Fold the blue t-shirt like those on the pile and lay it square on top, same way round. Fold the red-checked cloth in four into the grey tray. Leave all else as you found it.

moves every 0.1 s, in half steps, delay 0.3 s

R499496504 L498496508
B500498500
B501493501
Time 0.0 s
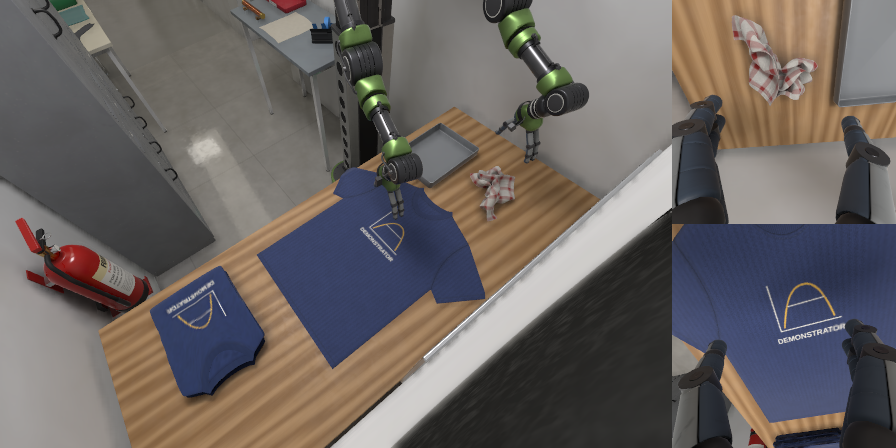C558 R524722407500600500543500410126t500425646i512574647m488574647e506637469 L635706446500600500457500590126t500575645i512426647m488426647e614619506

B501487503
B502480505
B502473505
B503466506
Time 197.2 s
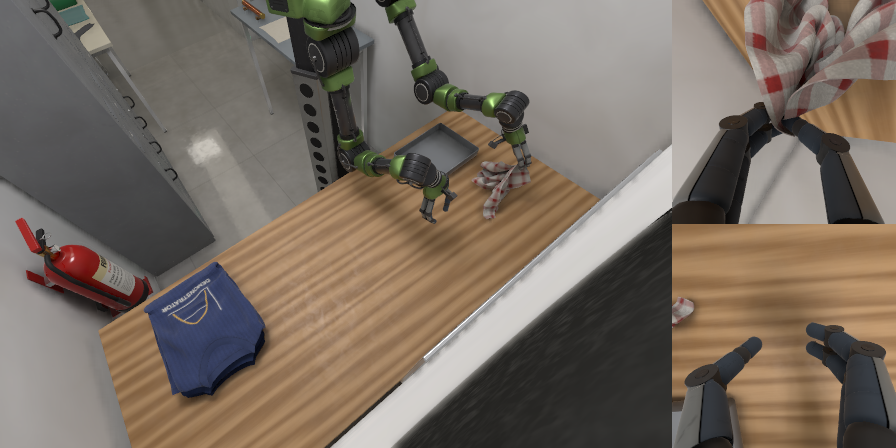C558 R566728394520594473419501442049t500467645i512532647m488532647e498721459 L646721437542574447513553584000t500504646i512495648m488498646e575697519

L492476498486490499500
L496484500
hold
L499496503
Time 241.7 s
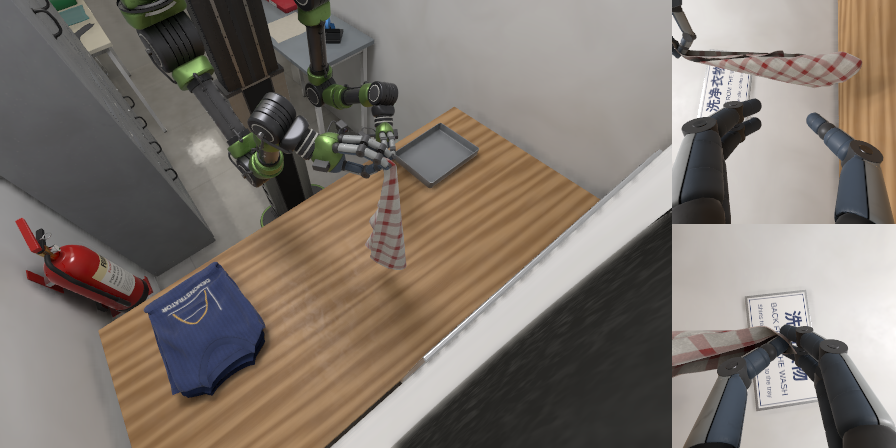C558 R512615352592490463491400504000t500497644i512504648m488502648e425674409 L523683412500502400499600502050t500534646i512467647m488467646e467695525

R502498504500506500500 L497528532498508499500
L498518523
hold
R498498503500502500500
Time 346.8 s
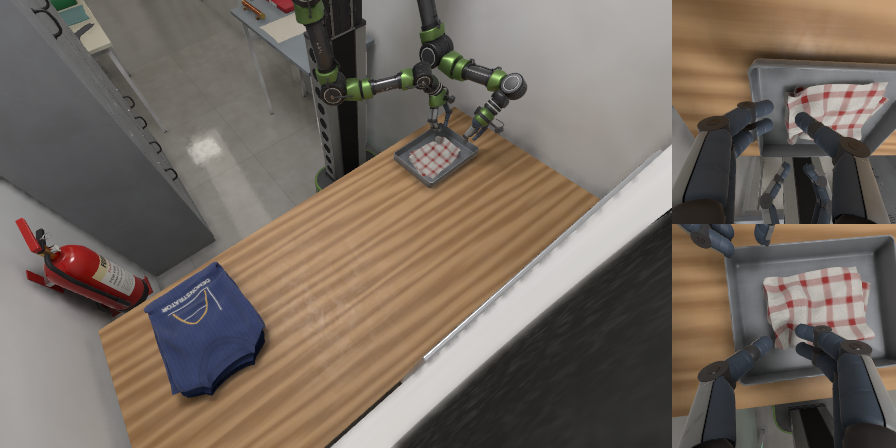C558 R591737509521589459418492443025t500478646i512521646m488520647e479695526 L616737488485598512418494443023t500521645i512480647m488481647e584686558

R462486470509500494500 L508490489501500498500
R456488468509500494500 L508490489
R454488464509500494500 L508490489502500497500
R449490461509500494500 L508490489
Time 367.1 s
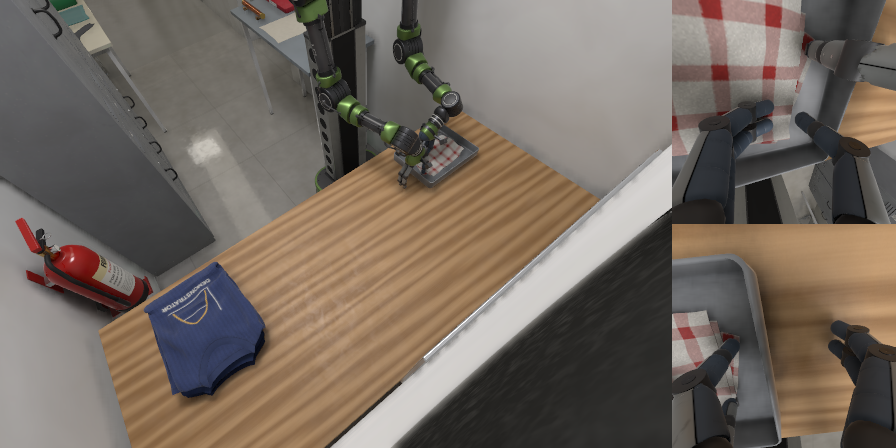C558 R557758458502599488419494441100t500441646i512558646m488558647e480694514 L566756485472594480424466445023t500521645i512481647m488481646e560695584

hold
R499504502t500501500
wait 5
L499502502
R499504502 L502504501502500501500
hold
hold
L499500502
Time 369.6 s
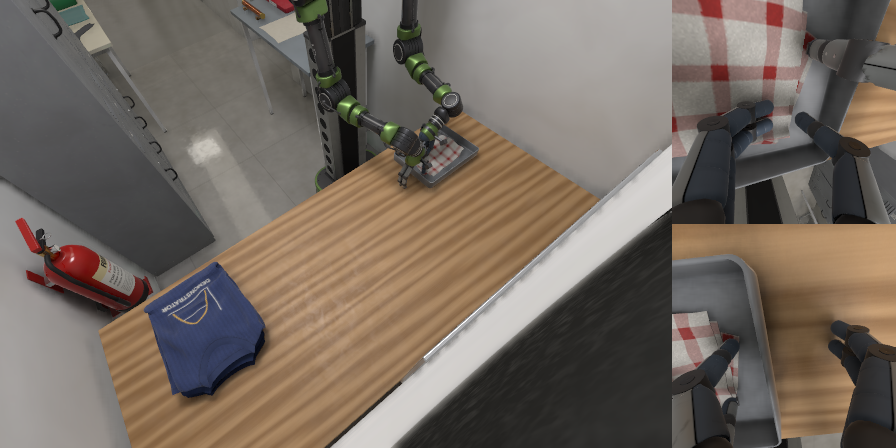C558 R558758458502599489419495441101t500440645i512558646m488558647e480694514 L566756486472594481424466445023t500521645i512480646m488481647e560695584

L499500509500506500500i500499501
Rt500500501 L497500510500506500500
L497500510500506500500m500498500
L498500513500506500500
R499506502t500501501 L498500513500506500500
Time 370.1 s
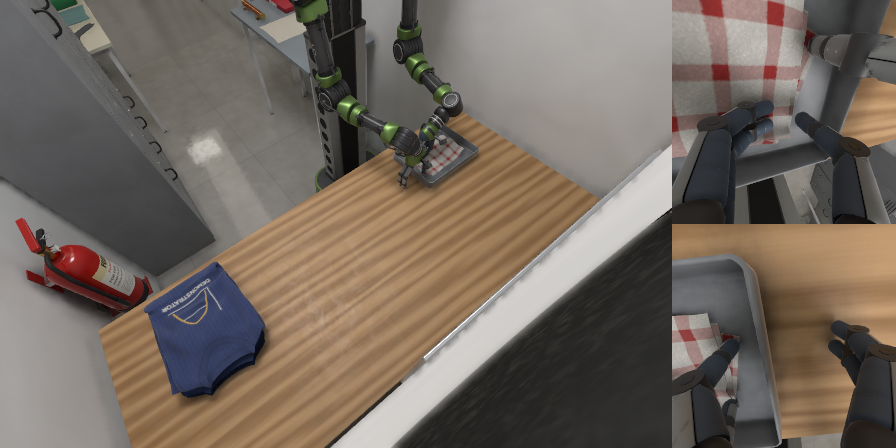C558 R558758458502599489419495441100t500441645i512558646m488558647e480694514 L566756486472594481423466446023t500521645i512480646m488481647e560695584

L498502513500506500500
L497500510500506500500
R497504500t500501500 L497500510500506500500i500498501
L499500509
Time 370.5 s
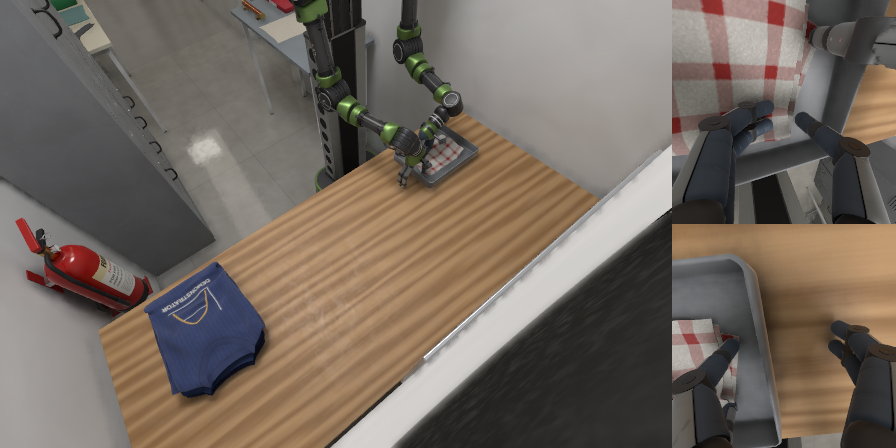C558 R558758458502599489419495441100t500441646i512558646m488558647e480694514 L566756488471594482421466449023t500521645i512481647m488481646e560695584

L499502509500504500500
L497502508500504500500
R498504503 Lm500498501
L498500503i500497500
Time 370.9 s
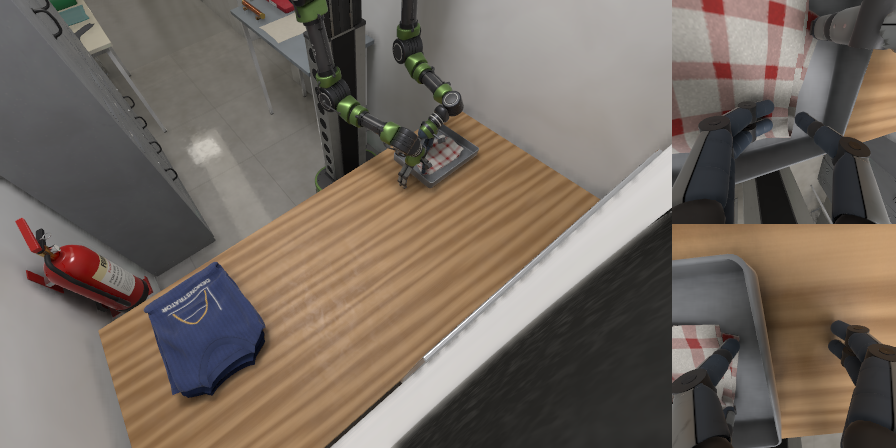C558 R558758458503599489419496441100t500441646i512558646m488558647e480694514 L566756490471594483419466451023t500521645i512481647m488480646e560695585

hold
hold
hold
R499496502t500495500i500505500m500506500 L499492502t500509500i500488501m500489501
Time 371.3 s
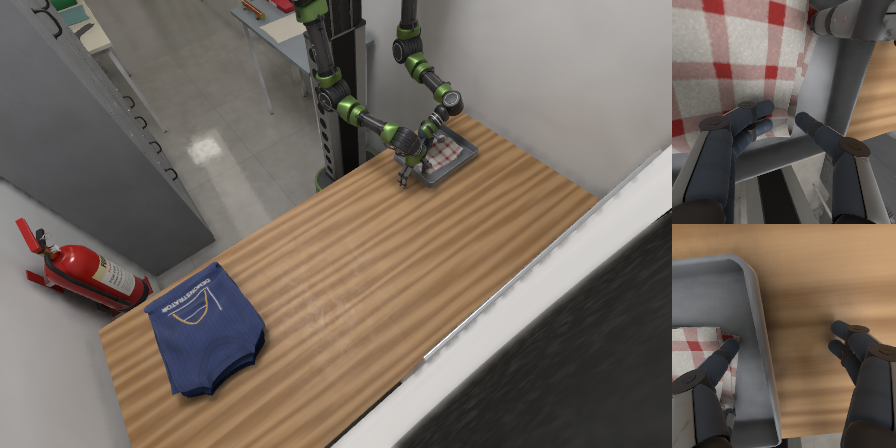C558 R558758458502599489419495441100t500441646i512558646m488558647e480694514 L566757490471594483419466453023t500521645i512481646m488480647e560695585

R499486502t500494500 L499482502t500517500i500477500m500478500
R499478502t500494500 L499474502t500524500i500466498m500466498
R499470502i500502500 L499468502t500526500i500460495m500460495
R499466502t500499500 L499464502t500523500i500463494m500466495
R499464502t500501500 L499462502i500488500m500489500
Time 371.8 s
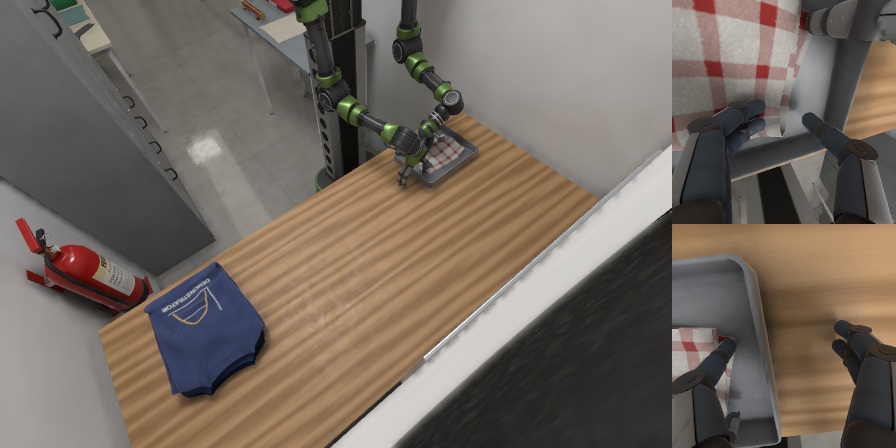C558 R557757458502599489419495441110t500436646i512562647m488563647e480694514 L566755490470594483419466453048t500532646i512467647m488467647e560696585

R499462502 L502460501500498497500i500504502m500503502
R497462500 L505458504502498494500i500511504m500508503
R493460500 L511456508503498492500m500506502
R488458499 L517456514504496491500m500503501
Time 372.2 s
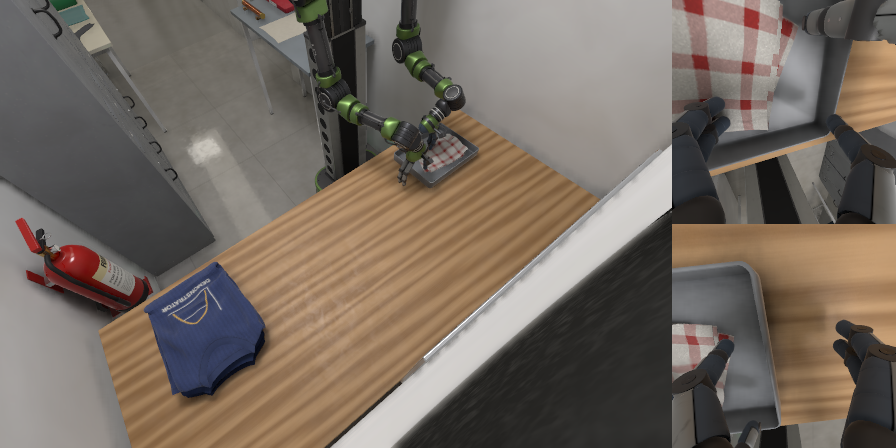C558 R557752458501599488419494441112t500434646i512564647m488563647e480694514 L566749491471594483419466453108t500558646i512432644m488434644e559696586

R481456499 L523456519504496491500
R478456496 L528458523504496488500
R472458495 L530462524504496488500
R469460495 L530464524501496488500
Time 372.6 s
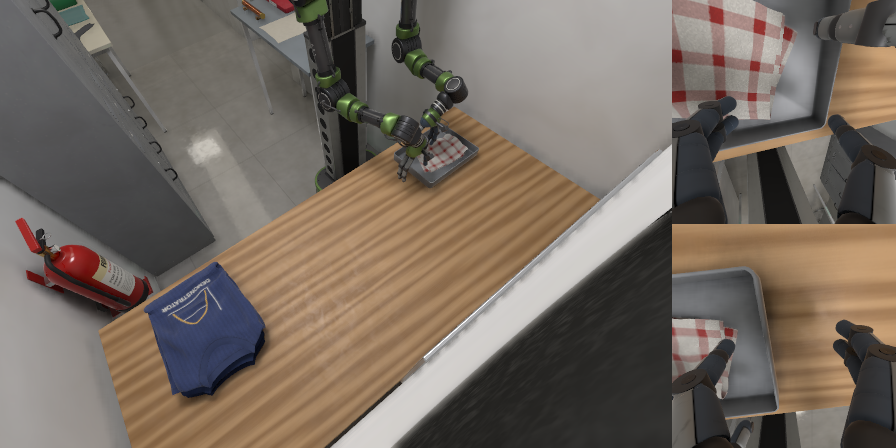C558 R556745458501599488419494441112t500435646i512564647m488563647e480694515 L568742492475596484418470451101t500559646i512441647m488441647e559696587

R466464495500500497500 L530466524501496488500
R466466495498500496500 L531468525498496489500
R464466496496500495500 L532468528498496489500
R464466496 L533470529498496489500
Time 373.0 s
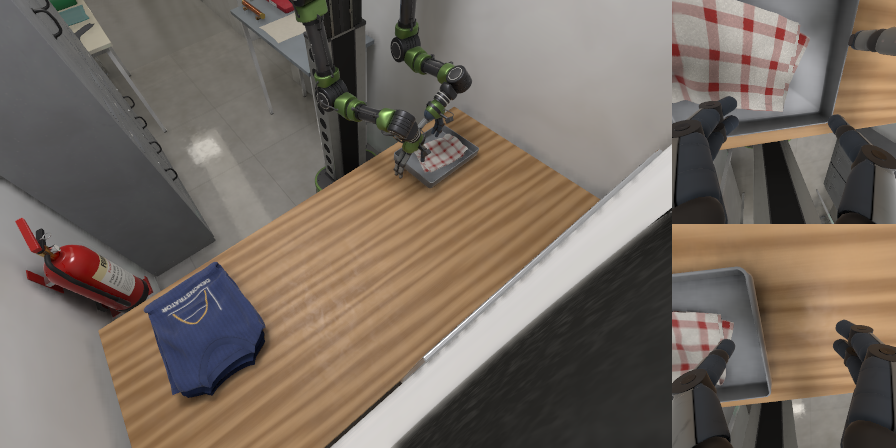C558 R552739457502599488419494441112t500435646i512564647m488563647e478694515 L573736495481597485418476449101t500559646i512441647m488441647e558696589

R462468495495500496500 L535470530499498487500
R460470494496500495500 L536470528498496486500
R459470492496500495500 L538470530498496486500
R457470494496500495500 L538472530497496488500
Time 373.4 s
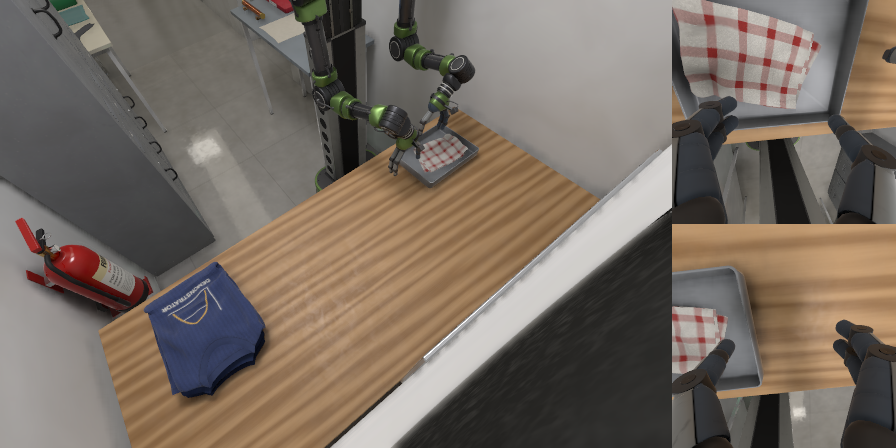C558 R546733456504599487419495441112t500435646i512564647m488563647e475695517 L578731500488598484417481447101t500559646i512441647m488441647e557696591

R457472494 L538474532498498489500
R456474493495500496500 L538476532498498489500
R456476493495500496500 L538478532498496489500
R453478493496500495500 L541480532498496489500
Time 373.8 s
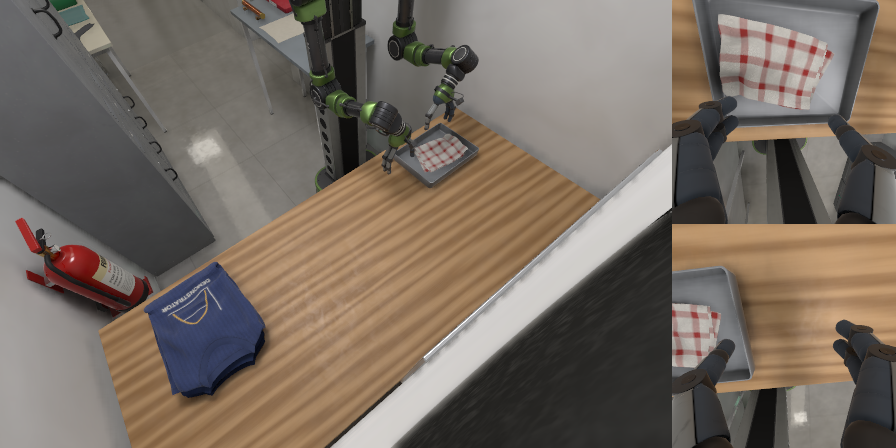C558 R540728455507599484419497441112t500435646i512564647m488563647e472695520 L585727504495598482417486446101t500559646i512441647m488441647e556696593

R455480494496500495500 L539482531498496489500
R453482493 L538484532498496489500
R455484494497500498500 L538486532498498489500
R456484493497500498500 L537488531500498490500
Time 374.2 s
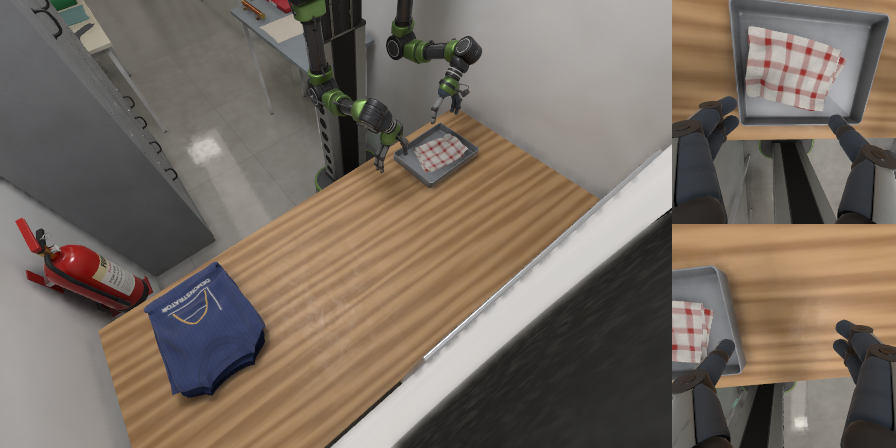C558 R533725453510598482419498441112t500435646i512564647m488563647e470696522 L592723509502598481418490444101t500559646i512441647m488441647e554696594

R457486494498500496500 L538490530500498490500
R459488492498502496500 L536490528500496490500
R460492494497500498500 L533492526499498492500
R462492495497500498500 L531494525499498492500
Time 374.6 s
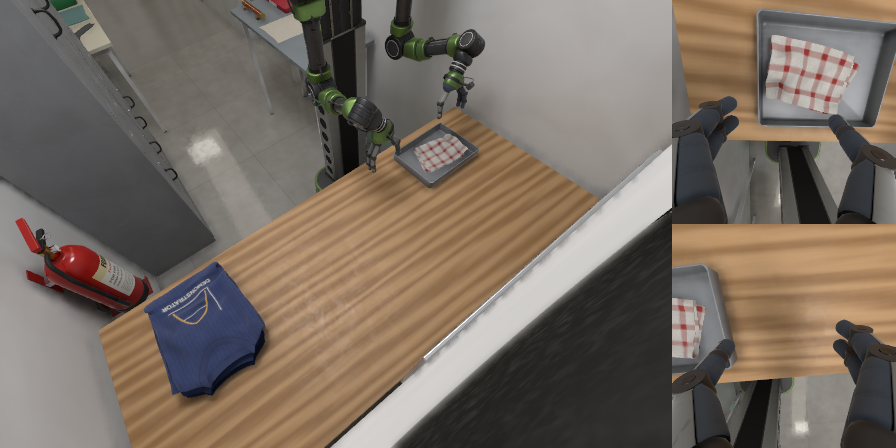C558 R526722452512597481419498441112t500435646i512564647m488563647e468696525 L598721514507598480418495443101t500559646i512441647m488441647e553696595

R465494497497500498500 L528496523497498493500
R471494496 L526498521499498494500
R480496498 L517498514
R488498499 L509498509
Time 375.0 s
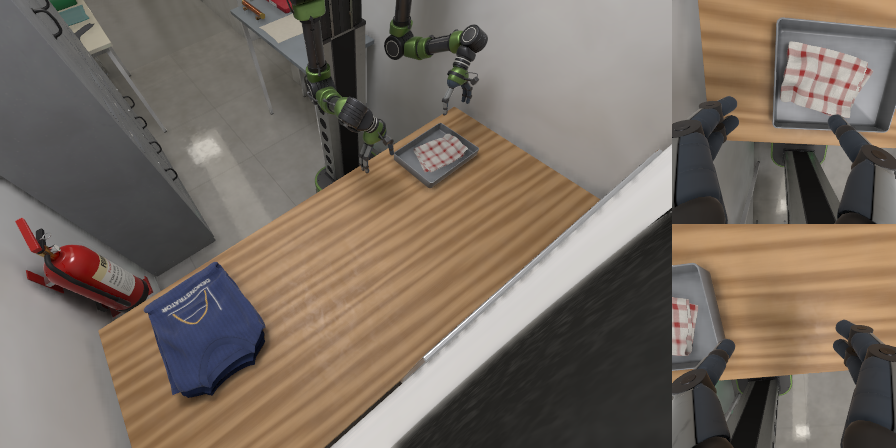C558 R519721451514597479419499442112t500435646i512564647m488563647e467696527 L604720518512597479419498442101t500559646i512441647m488441647e552695595

L502498504500500497500
hold
hold
hold
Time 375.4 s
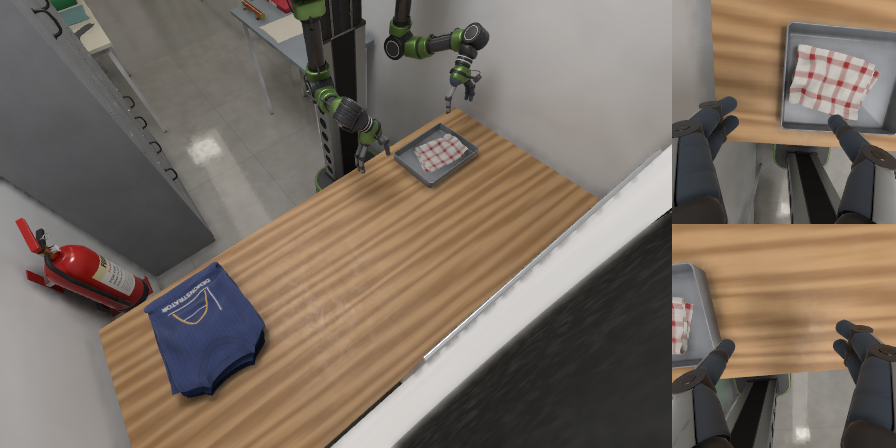C558 R516720450514597479419499442112t500435646i512564647m488563647e467696528 L607720520514597479419499442101t500559646i512441647m488441647e552695595

hold
hold
hold
hold
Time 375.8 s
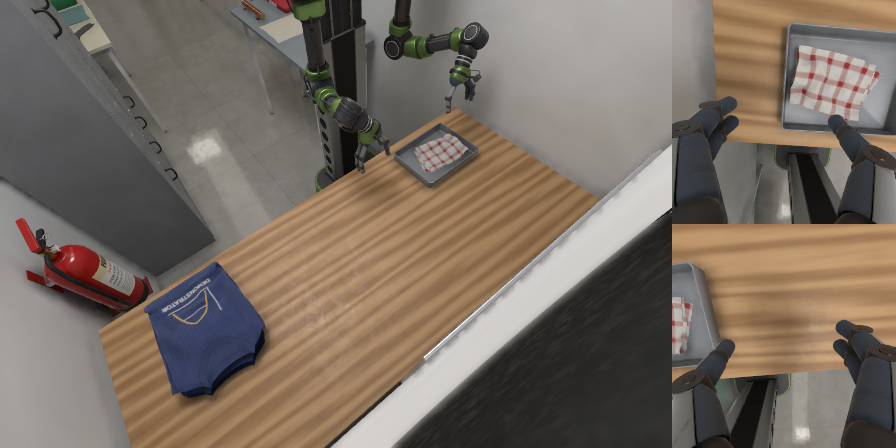C558 R516720450514597479419499442112t500435646i512564647m488563647e467696528 L607720520515597479419500442101t500559646i512441647m488441647e552695596

hold
hold
hold
hold
